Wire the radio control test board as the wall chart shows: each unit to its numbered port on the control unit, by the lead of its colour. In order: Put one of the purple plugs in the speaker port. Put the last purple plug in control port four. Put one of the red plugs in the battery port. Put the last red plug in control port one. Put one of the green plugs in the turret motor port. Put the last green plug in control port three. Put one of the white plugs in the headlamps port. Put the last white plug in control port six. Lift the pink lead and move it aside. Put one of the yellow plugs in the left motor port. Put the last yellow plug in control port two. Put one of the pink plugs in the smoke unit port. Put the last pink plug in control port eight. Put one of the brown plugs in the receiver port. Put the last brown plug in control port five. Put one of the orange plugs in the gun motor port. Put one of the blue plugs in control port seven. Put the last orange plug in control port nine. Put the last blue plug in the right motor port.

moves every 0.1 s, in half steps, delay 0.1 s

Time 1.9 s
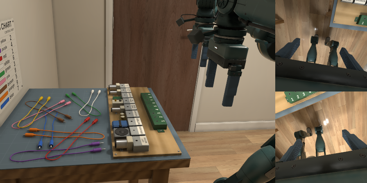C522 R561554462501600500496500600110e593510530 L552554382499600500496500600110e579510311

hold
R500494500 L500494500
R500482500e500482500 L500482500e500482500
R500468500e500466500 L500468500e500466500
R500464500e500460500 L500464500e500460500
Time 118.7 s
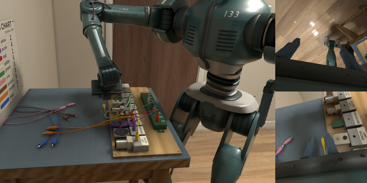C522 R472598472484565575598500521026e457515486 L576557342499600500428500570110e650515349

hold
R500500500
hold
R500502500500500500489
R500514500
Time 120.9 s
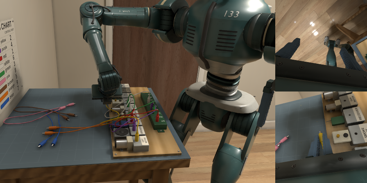C522 R473600471485565574598498521010e457517485 L576557342499600500428500570110e650515349

R543406465483476437500
R546424460478470430500e500470539
R547442458473468427500e501482535
R550454457466466427500
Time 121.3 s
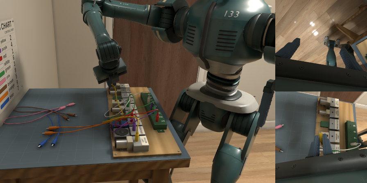C522 R481580464503576565585463539010e457508494 L576557342499600500428500570110e650515349

R551468456461464431500
R551478456457462434500
R553490457451460437500
R553498457444460440500
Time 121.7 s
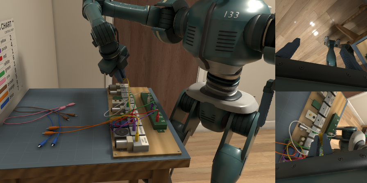C522 R492573455529583548545444570010e457510500 L576557342499600500428500570110e650515349

R556510456440462447500e499534522
R557524457439464453500e500538521
R562544457436464458500e500546516 Le498504499
R561562462441468466500
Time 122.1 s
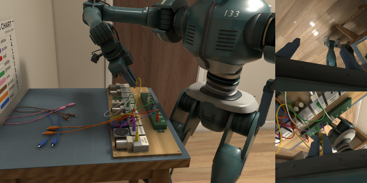C522 R504574445553582524503470595010e456517505 L576557342499600500428500570110e650515349

R551572472461482480500
R540574484484494491500
R525558493
R513538498
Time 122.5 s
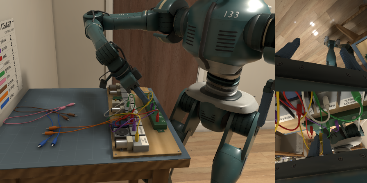C522 R515589439564576510485500599010e457528504 L576557342499600500428500570110e650515349

R506522501
R503512499
R502506501
R500504500
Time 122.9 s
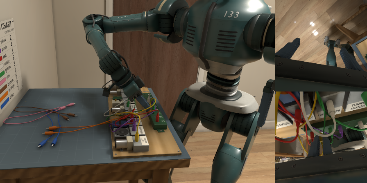C522 R517594439564576510485500599010e457530503 L576557342499600500428500570110e650515349

hold
hold
R515492502
R530488504498500499500
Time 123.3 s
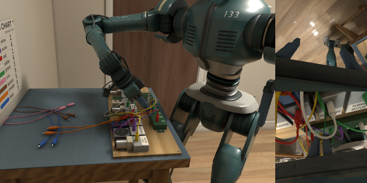C522 R517595439564576510485500599010e457531502 L576557342499600500428500570110e650515349

R530502504
R520522502
R511524502501500498500e501506491
R503516499
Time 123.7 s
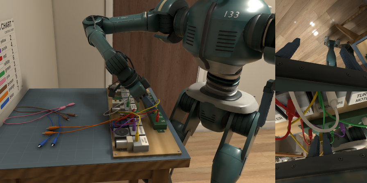C522 R522595440564576509485501599010e457532501 L576557342499600500428500570110e650515349

R500512500
R500516500
R500522500
R500524500
